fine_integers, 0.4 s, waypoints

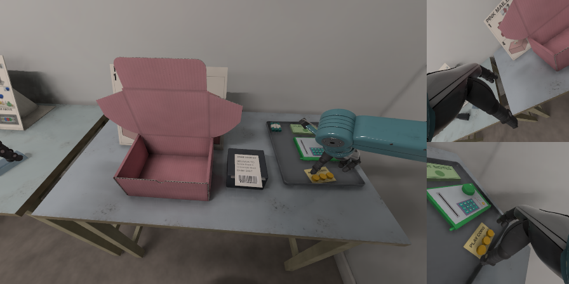R 443 -404 58, 0 0 -100, 7 -100 0, 88, tips 15 -5 124, 21 98 126, 4 99 125. L 399 418 201, 0 0 -100, -100 0 0, 96, tips 15 12 123, 21 -106 124, 4 -106 125. Base. Head -6 46. Camera 178 -8 491, 69 -7 -72, -10 -99 0
44350,-40380,5829,31379,1166,-33,8803,1457,-473,12396,2110,9811,12583,425,9850,12493,39909,41777,20109,22209,-22216,2,9600,1513,1196,12310,2121,-10564,12425,406,-10617,12530,0,0,0,-1006,7990

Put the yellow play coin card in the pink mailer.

44402,-40330,1677,31372,1154,-31,8756,1465,-463,12399,2113,9832,12579,429,9856,12487,39913,41776,20101,22208,-22215,2,9600,1513,1196,12310,2121,-10564,12425,406,-10617,12530,-4,-1,0,-1004,7990
